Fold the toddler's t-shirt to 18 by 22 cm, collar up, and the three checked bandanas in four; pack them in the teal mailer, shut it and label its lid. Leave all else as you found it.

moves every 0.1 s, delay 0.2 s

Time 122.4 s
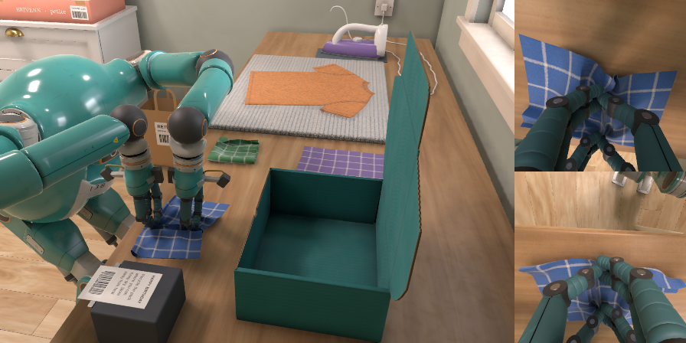C532 R441650444505600503509497600000t500496645i512503647m488504647e389596386 L463652442495600504490503401000t500506645i512497646m488496647e473591515

R500478500498500500500t500528481 L501478501499500500500e498489502
R500477500498500500500 L501478500498500501500
R500477499 L500478499
R500476498499501501500 L500477499
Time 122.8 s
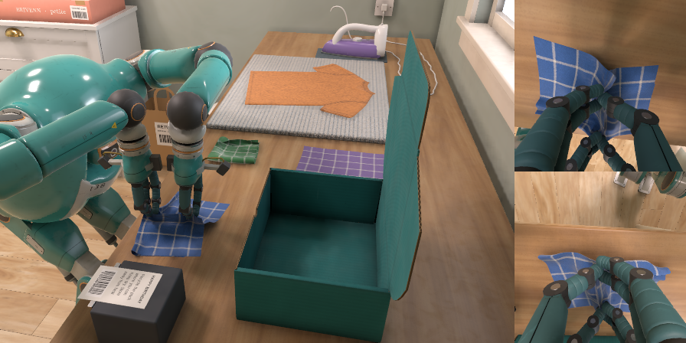C532 R441641444506600500509500600000t500496645i512503647m488504647e390593387 L463643442495600501490501401000t500506645i512497646m488496647e472587516

R500477497 L499476497
R500477496 L500477496
R500478495 L499477495
R500478494 L499478495
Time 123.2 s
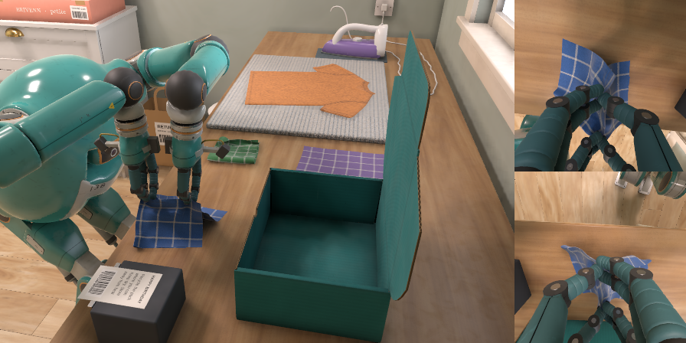C532 R441630442505600499510501599000t500496645i512503647m488504647e390590388 L463633441494600501490500401000t500506645i512497646m488496647e469582515

R499479494500500500500 L499479494
R499481493 L500482493
R500486494e495492501 L499486494
R500491495e497493502 L500491496
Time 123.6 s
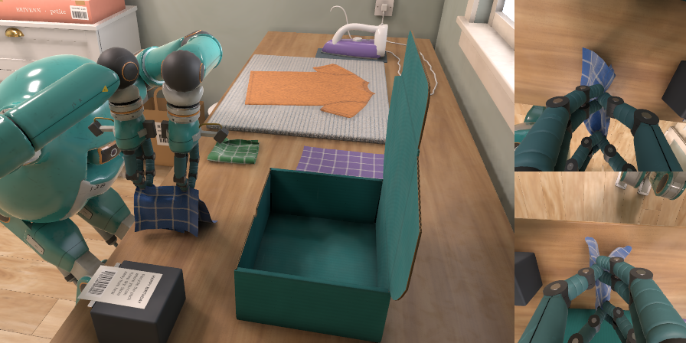C532 R440621440505600499510500600000t500496645i512503647m488504647e389587389 L463623438494600501490500401000t500505644i512497646m488496647e463579511

R500495498e499499500 L500495498
Re501501500
hold
hold
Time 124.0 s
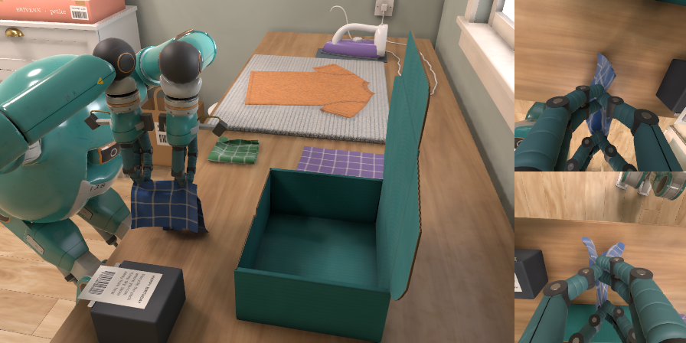C532 R440619439505600499510500600000t500496645i512503647m488504646e388586389 L462621437494600501490501401000t500505644i512497646m488496647e461579509

hold
hold
hold
hold
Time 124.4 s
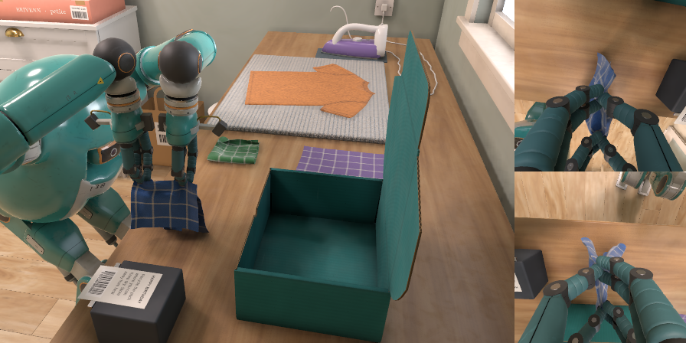C532 R440619439505600499510500600000t500496645i512503647m488504646e388586389 L462621437494600501490501400000t500505644i512497646m488496647e461579509

hold
hold
hold
hold
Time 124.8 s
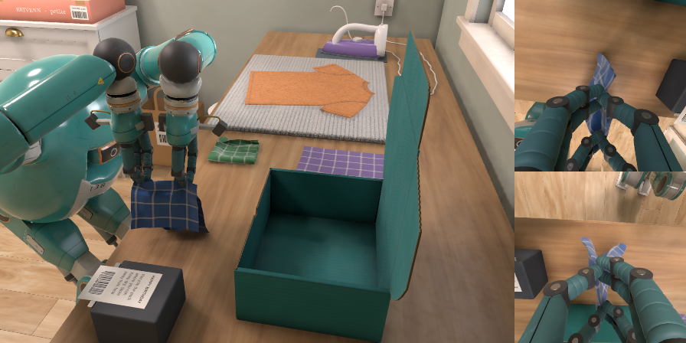C532 R440619439505600499510500600000t500496645i512503647m488504646e388586389 L462621437494600501490501400000t500505644i512497646m488496647e461579509

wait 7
R500497499497500500500 L500497499497500500500
R500493499494500500500 L500494499494500500500
R500491499490500501500e510488508 L501491499491500501500
R500491499487500502500e512483511 L500490499488500501500
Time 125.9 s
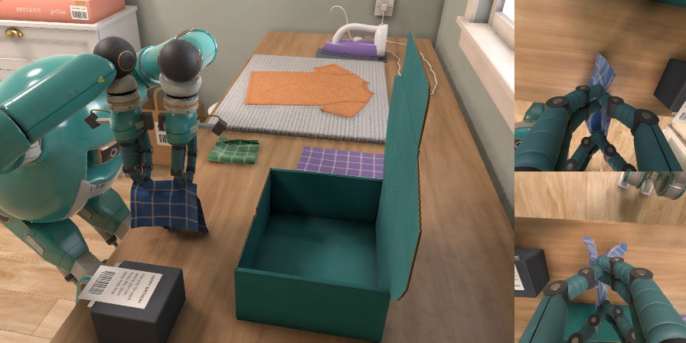C532 R440617438505600495510505599000t500496645i512503647m488504646e390585390 L462620437495600497490496401000t500505644i512497646m488496647e463578512

R500493500486500502500e515483513 L500492500485500502500
R500495501484500502500e516483514 L501494501484500502500
R500498501484500501500e515482516 L501498502484499502500
R500501504485500502500e513480517 L501500504484499501500
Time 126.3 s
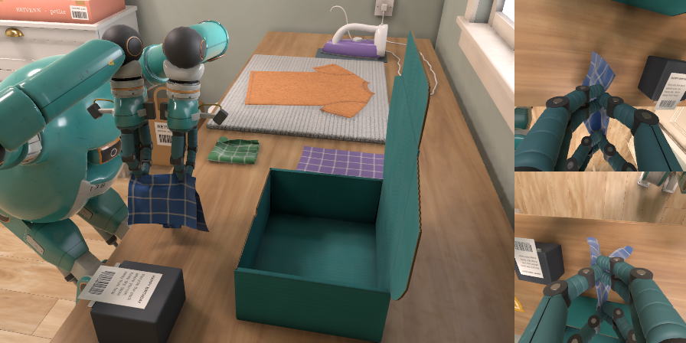C532 R440614438502596474510526596000t500496644i512503647m488503646e396577395 L462616436492597476490476404000t500505644i512497646m488496647e472576523

R501506512486500502500e517479521 L502505512485500501500
R501511521487500501500e525484525 L504511521487500501500
R502514525490500501500e528490525 L504514525491500501500
R502515524494500501500 L504515525494500501500
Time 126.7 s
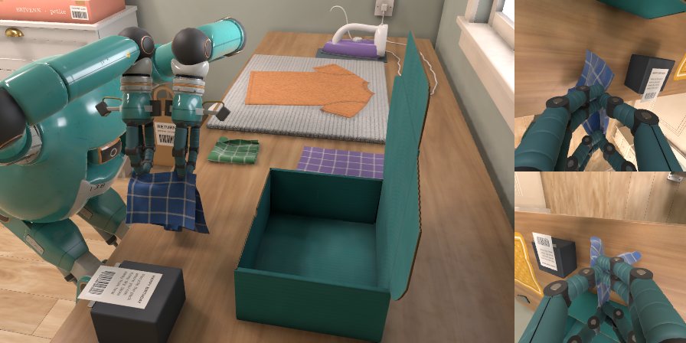C532 R441616442500589454509546588000t500497644i512503647m488503646e404569404 L463618440491589456491455411000t500505644i512497646m488496647e483579539

R501515522497500501500 L503516523496500501500
R501516522 L503517521e509506526
R501517522499500500500 L504517521499500500500
R501517520499500500500 L504517520
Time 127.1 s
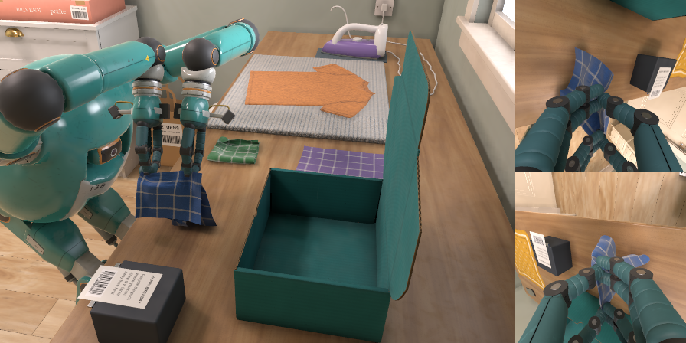C532 R442622452500585448508552585000t500497644i512503647m488503646e414568413 L463625450489586450491449415000t500505644i512497646m488496647e489582552

R502517520 L504518520500499500500
R502517520500500501500 L504518520500499500500
R501518520 L504518520
R501518520 L504518519500500500500
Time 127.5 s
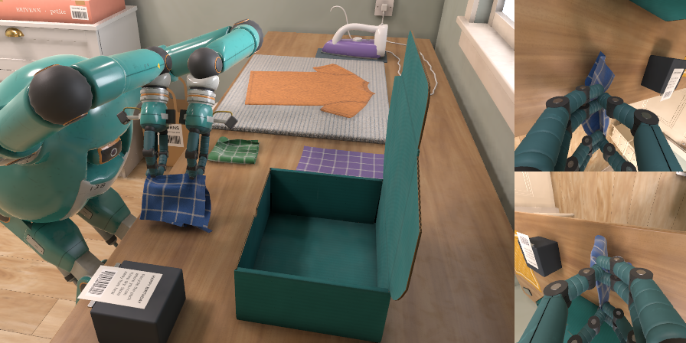C532 R443630460500584446508554584000t500497644i512503647m488503646e423570421 L464632459489585448492447415000t500505644i512497646m488496647e492585561

R501518519 L504518519
R501518519 L504518519
R501518520e513505518 L505519519
R501518519 L505519519
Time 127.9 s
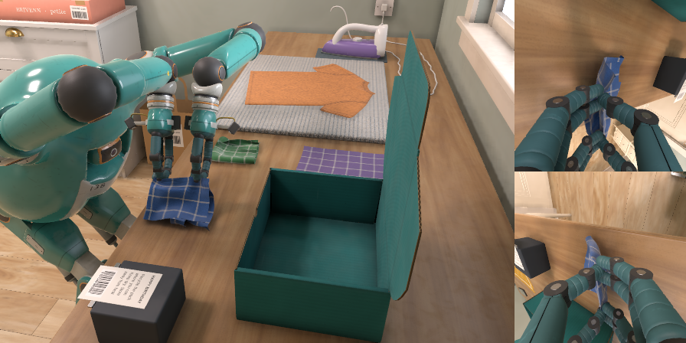C532 R444637469500584446508554584000t500497644i512503647m488503646e430573429 L465639467489585448491447416000t500505644i512497646m488496647e493589570

R501518518 L504518517
R500517516 L504517515e500505515
R500513513 L504513512e499502512
R500509509 L504509509
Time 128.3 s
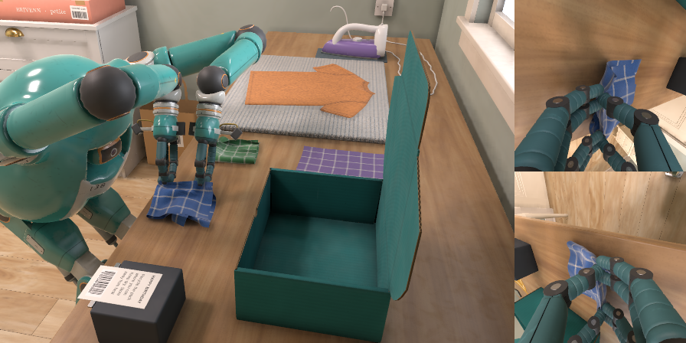C532 R444645476500584446508554584000t500497644i512503647m488503646e435576437 L466647475489585448491447416000t500505644i512497646m488496647e494593577

R500505504 L503505504
hold
hold
R499495502503500500500t500526482
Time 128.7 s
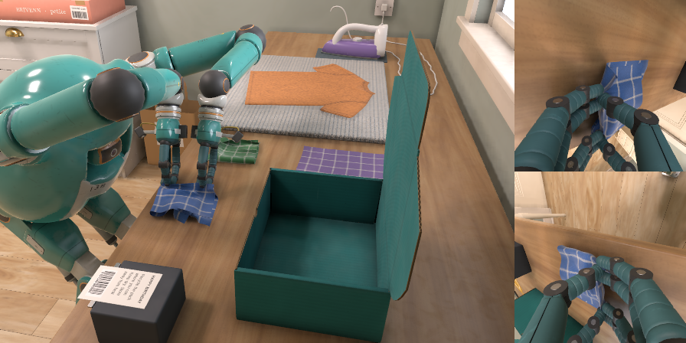C532 R445647479500584446508554584000t500497644i512503647m488503646e436577439 L466649477489585448491447416000t500505644i512497646m488496647e493593579

R500488503506501499500t500516489i500485491m500487492
R500481500509504498500t500496498i500505497m500506498 L503499500
R499476495512506498500t500481501i500518499m500519500 L503497500
R498473490514508497500t500478502i500521500m500520501 L504494500
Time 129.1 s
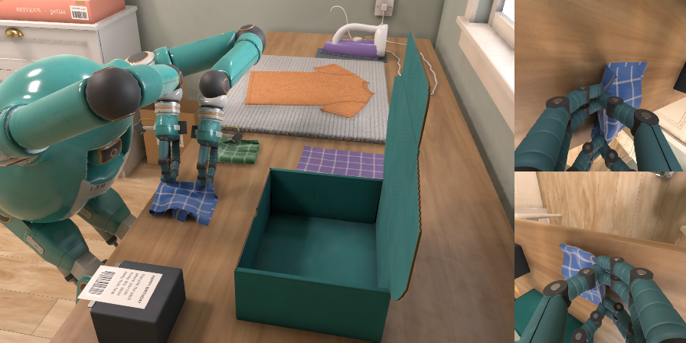C532 R445643479500588452511548587000t500496643i512504646m488504645e434575435 L466649477489585448491447416000t500505644i512497646m488496647e493593579

R498472487514509497500t500481503i500517501m500518502 L504491501
R498475484514509497500t500492501i500508501m500508501e470493462 L503489502
R498479483514509496500t500499500i500502500m500502500 L503488502
R498483483514510497500t500501500 L503487502500501499500
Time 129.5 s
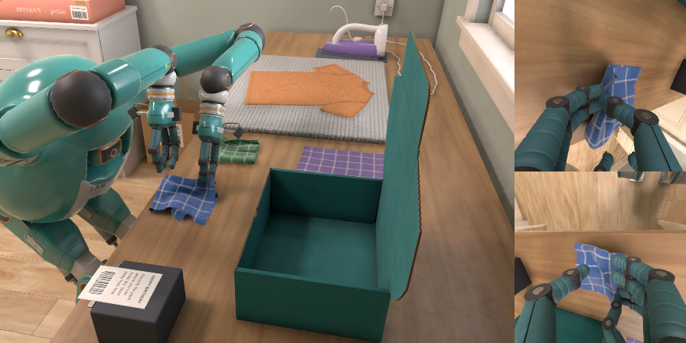C532 R444632475500596471524528593031t500475645i512524646m488524646e423572419 L467646478489585448492447415000t500505644i512496646m488496647e493592581

R498487483513511499500i500499500 L503486503499503498500
R499490482512512499500 L504485504499504498500
R498491480511512500500 L505483505499505498500
R498492478511512500500 L505481505498505497500
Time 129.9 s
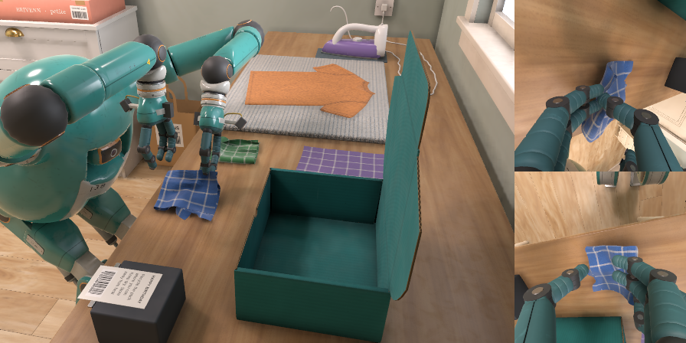C532 R443626467500600491539508592030t500476645i512523646m488523646e410574405 L469639479489585448488447416000t500505644i512497646m488496647e492590583

R498493477512513500500 L505480507498505497500t500473482
R498493477512513500500 L506479508498505498500
R499493478511513500500 L506478507498506498500e495492511
R499495480511513500500 L507477507498505497500e495492509
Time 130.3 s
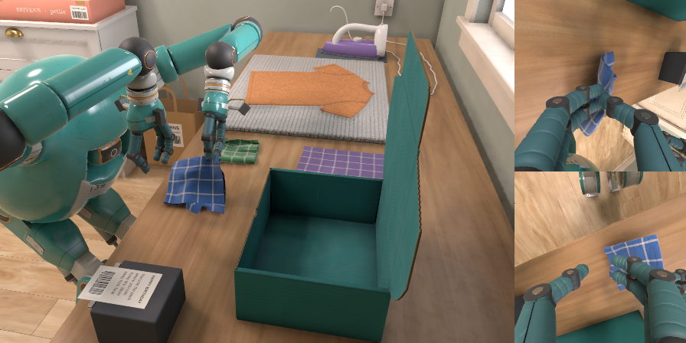C532 R442622458501600509556492583030t500476645i512523646m488523646e397579395 L471631482488584446479445419000t500505644i512496646m488496647e491588587

R500496481511512500500 L506477508499505497500
R500496484511512500500 L506478508499505497500
R501496487512513500500 L507477508498505497500
R502497491512513500500 L506478507498505498500
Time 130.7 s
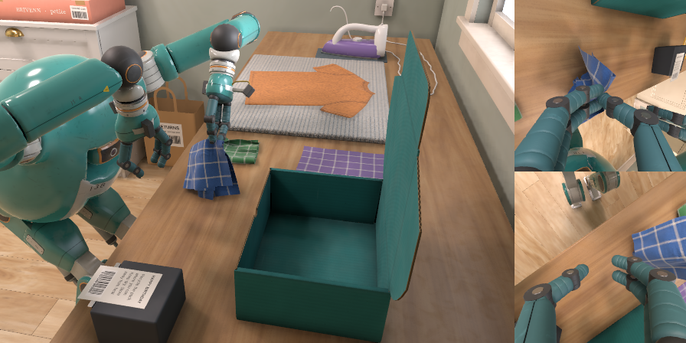C532 R442620450504597526570479568030t500476645i512523646m488523646e384583389 L474621485488583445471444422000t500505644i512497646m488496647e489586591

R503498494511512501500 L506478507498505497500
R505498497511512502500 L506478506498504496500
R505498499511513503500 L505478506497503496500
R506498500511513504500 L505479506497503496500
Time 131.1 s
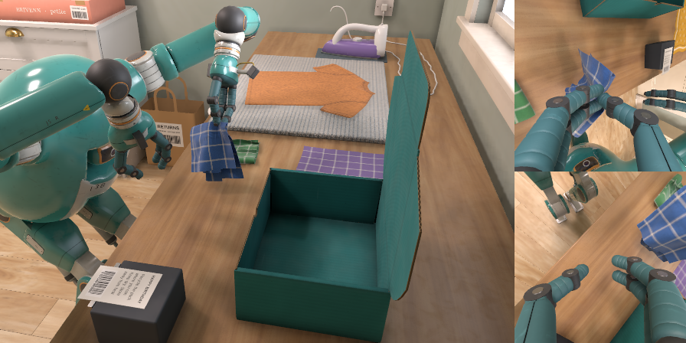C532 R443619448509591541582470549030t500476645i512523646m488523646e377586386 L477611488488581443463443426000t500505644i512497646m488496647e487584593

R506499502511512504500 L506478507497504496500
R507499503511512504500 L506478507497504496500e495493505
R508499504511512504500 L505478506497503496500
R508499504511512504500 L504478506497503496500
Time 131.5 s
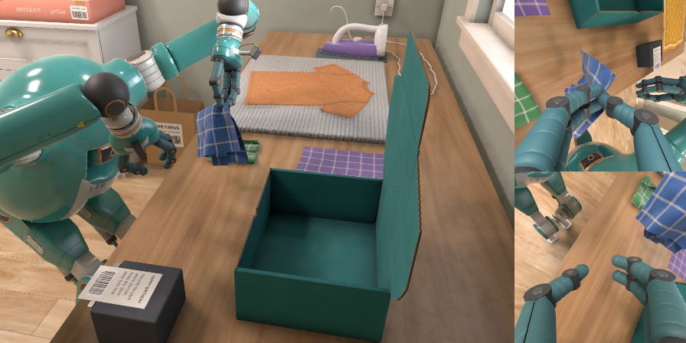C532 R446618449513583554591468528030t500476645i512523646m488523646e374588385 L479601491490579440456442431000t500505644i512497646m488496647e486582596

R508499505511513504500 L506478506497503496500
R509500505511513503500 L506477506497504496500
R509500506511512503500 L505477505497504496500
R509500506511512504500e494499500 L505478505497503497500
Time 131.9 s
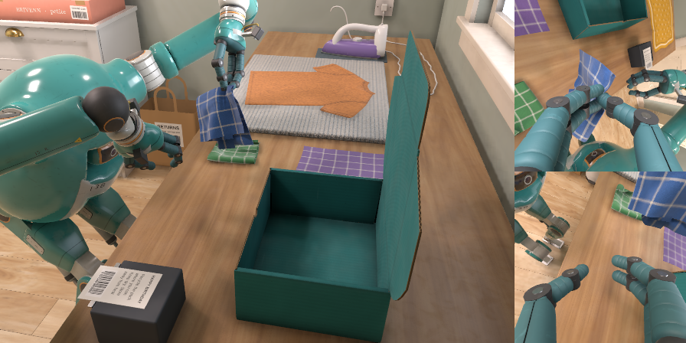C532 R450617451519574564596471505030t500476645i512523646m488523646e371590385 L482591493491577437449442436000t500505644i512497646m488496647e484581597

R510500507512512504500 L505477505497503496500
R510499507512512503500 L504477505497503496500
R510500506512512503500 L503477504497503496500
R511499507513511502500 L504477504497504496500e497493499
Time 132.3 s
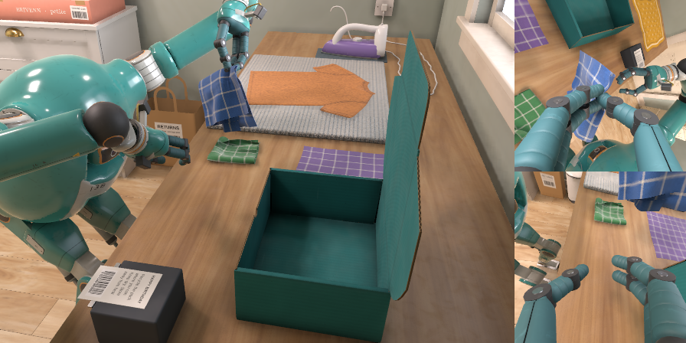C532 R454617454528564572596477483030t500476645i512523646m488523646e369590384 L484581495493575434443443442000t500505644i512497646m488496647e484579597

R512499509513510500500 L504477504496504495500
R513500510514510500500 L503476504496503495500
R514500511514510500500 L503476504496503496500
R515500512514509500500 L503476503496503496500
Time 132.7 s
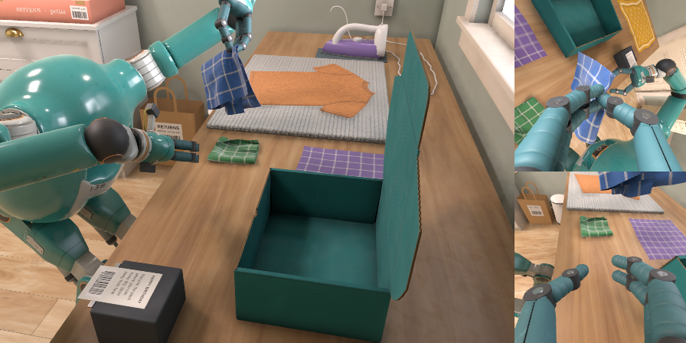C532 R460616458539549578592485464030t500476645i512523646m488523646e368592384 L485571497494571430436444448000t500505644i512497646m488496647e483576596

R516500513514509500500 L503476503497503496500
R515500513514509500500 L503477503497503496500
R514500512512509500500e507513497 L503480503497503496500
R511500510509507500500 L502484502497502496500
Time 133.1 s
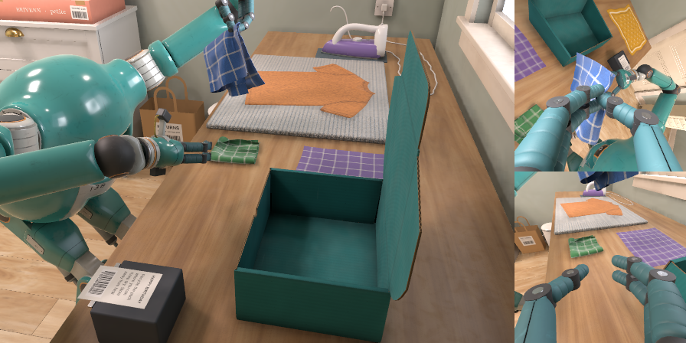C532 R467616464549533581586494450030t500476645i512523646m488523646e371595383 L487561498495568427430445454000t500505644i512497646m488496647e482574594

R508500507507504500500 L501489501
R504500504504502500500 L500494500499501499500
L500498500
R500500500
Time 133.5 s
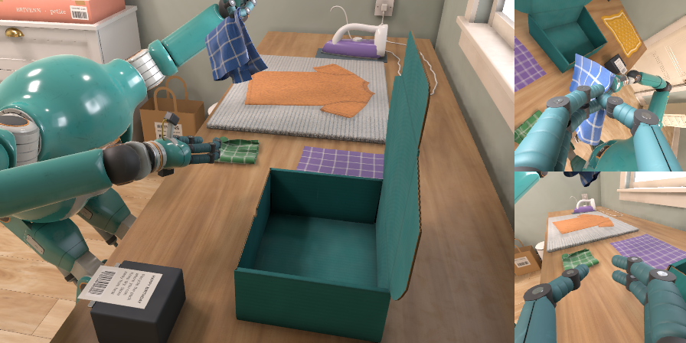C532 R471616467555524580582500443030t500476645i512523646m488523646e374599383 L487555499496566425427447457000t500505644i512497646m488496647e482572592

hold
hold
hold
hold
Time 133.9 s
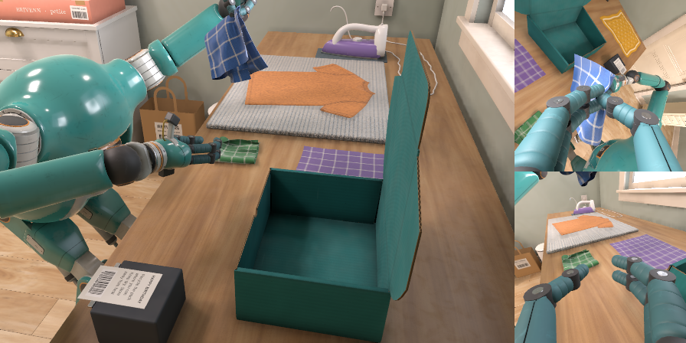C532 R471616467555524580582500443030t500476645i512523646m488523646e374599383 L487555499495566425427446457000t500505644i512497646m488496647e482572592

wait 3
R502495500t500503500i500497500m500497500
R504490499500498500500t500506498i500496499m500496499
R506484498500497500500t500502500i500498500m500498500e508505500
R508479497500496500500t500506498i500496499m500496499
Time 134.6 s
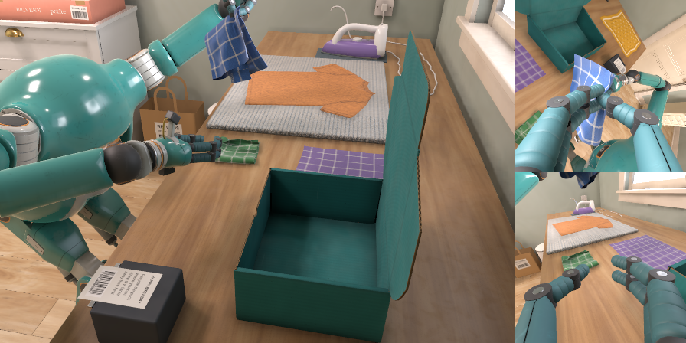C532 R472614467554524580583500444026t500478645i512521646m488521646e375598383 L487555499495566425427446457000t500505644i512497646m488496647e482572592

R509476497500495500500t500512496i500491497m500491497
R509474498500495499500t500501500i500499500m500499500e517504502
R509473498500495499500t500495502i500503501m500502501e517505502
R510475497500495500500i500505502e520505503
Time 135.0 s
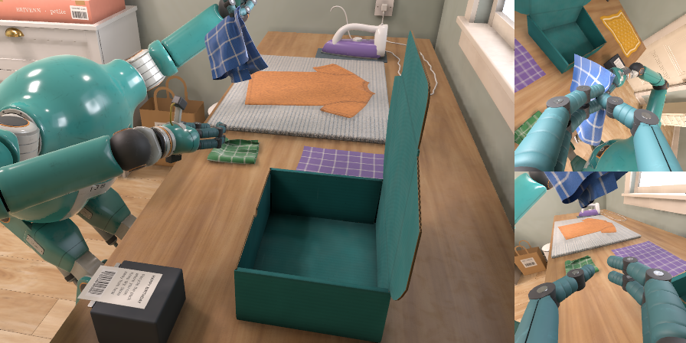C532 R475603466549524584587499450011t500487642i512515644m488515644e380600383 L487555499495566425427446457000t500505644i512497646m488496647e482572592

R510474498500495500500e521504504
R510475498500495500500m500501501e522503504
R509475498500495500500e523504506 Le498498502
R509476498501495500500e523505507
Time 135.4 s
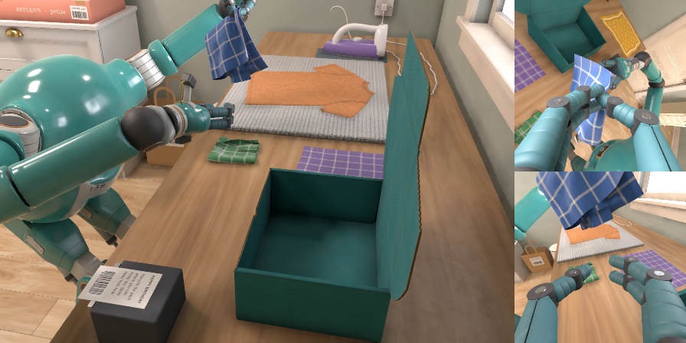C532 R479592465542524587590499457023t500480645i512520646m488519646e389602385 L487555499495566425427446457000t500505644i512497646m488496647e482572592

R510476498501495500500e525502509
R510476498500495500500e524501510
R510474501e524501511
R511473504e526500513
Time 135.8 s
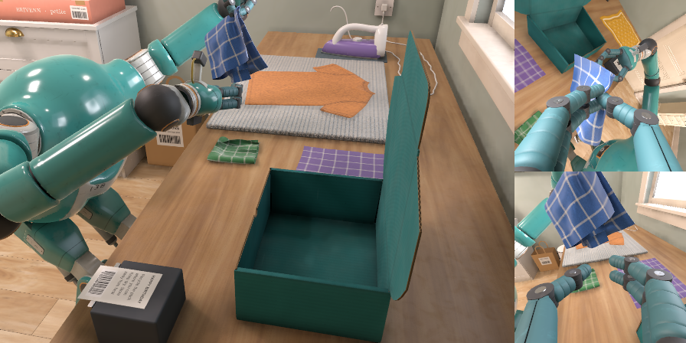C532 R483582464535524591593500464023t500479645i512520646m488520647e400603389 L487555499495566425427446457000t500505644i512497646m488496647e481572593

R512474509
R512475513
R511483515
R510491517 L500500500
